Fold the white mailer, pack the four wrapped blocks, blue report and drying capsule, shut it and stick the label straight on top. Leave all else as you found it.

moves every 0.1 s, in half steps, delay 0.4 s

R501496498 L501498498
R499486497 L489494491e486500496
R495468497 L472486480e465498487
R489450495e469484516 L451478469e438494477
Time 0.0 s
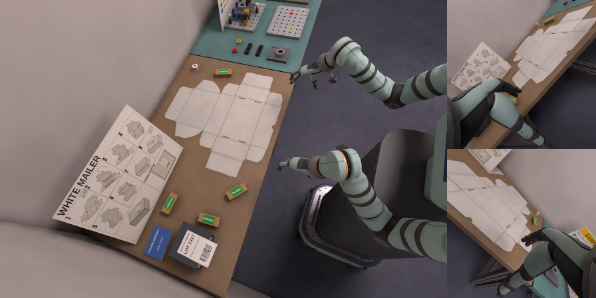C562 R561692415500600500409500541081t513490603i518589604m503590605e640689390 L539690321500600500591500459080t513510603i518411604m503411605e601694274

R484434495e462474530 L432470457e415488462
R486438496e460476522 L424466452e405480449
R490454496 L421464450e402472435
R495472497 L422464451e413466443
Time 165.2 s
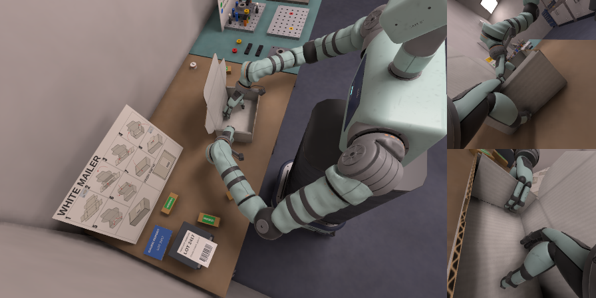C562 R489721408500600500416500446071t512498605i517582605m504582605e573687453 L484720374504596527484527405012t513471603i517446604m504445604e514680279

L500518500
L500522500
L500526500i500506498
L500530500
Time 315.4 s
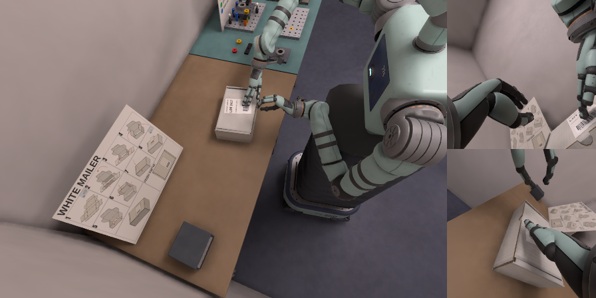C562 R513708422500600501449501414024t547587562i522620582m500626588e568630489 L515684386411544509544590496017t513476604i518446605m503445605e584708311

hold
R506500499m509493506 L500496496t500503500i500497500m500497500
R506478499m507494506 L500492486t500509500i500491500m500491500
R505454503e505466503 L497488475t500514500i500486500m500486500
R511434524m499500500e523456517 L497486472t500517500i500483500m500483500
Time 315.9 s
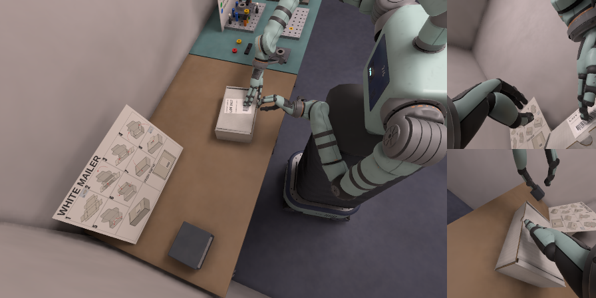C562 R514708422500600501449501414024t547587562i522620582m504627587e568630489 L515684386411544509544590496017t513476604i518446605m503445605e584708311

R519424548m494505495e547458535 L497486472t500519500i500482500m500482500
R528432572m493506494e563468542 L497486472t500519500i500482500m500482500e492496476
R532444587m495505495e575478546 L496486473t500518499i500486500m500483500
R530448590e576476537 L496486473i500490498
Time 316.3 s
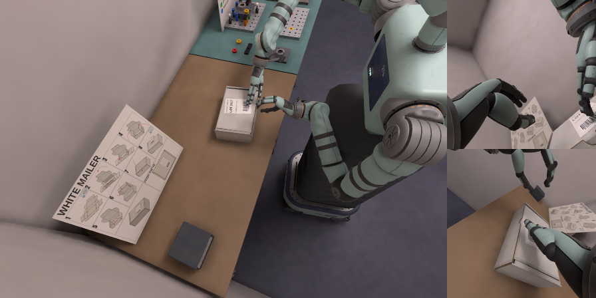C562 R514701423501600503450503413021t547587562i522620582m511622593e571624491 L515683383411544509544590495037t513485605i518436605m503435606e584707308

R529454585m499502498 L497488472
R523462564 L495486471
R517474544 L494488475
R509486523 L498492485i500496499
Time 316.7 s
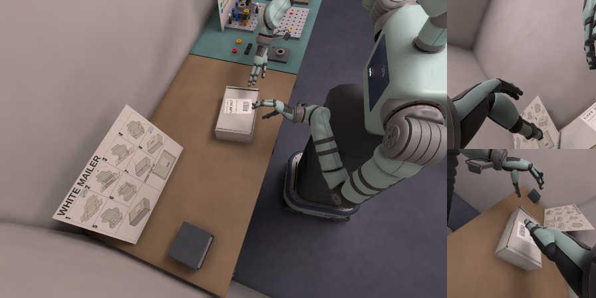C562 R521687442501600503450503413024t547587562i522620582m504628587e587618500 L513680376411544509544590495080t513509604i518413605m503412606e582707302

hold
R501496498
hold
hold
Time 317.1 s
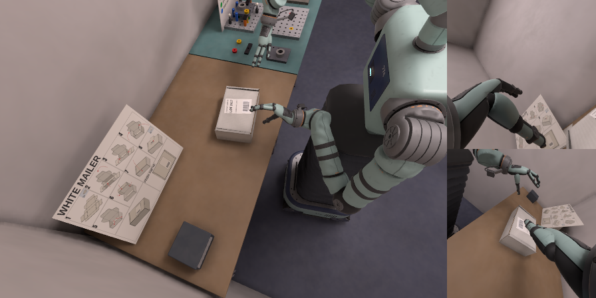C562 R524681453501600503450503413025t547587562i522620582m504629585e595616503 L512678371411544509544590495080t513511603i518414605m503411606e582706299

hold
L502498497
hold
L502498497
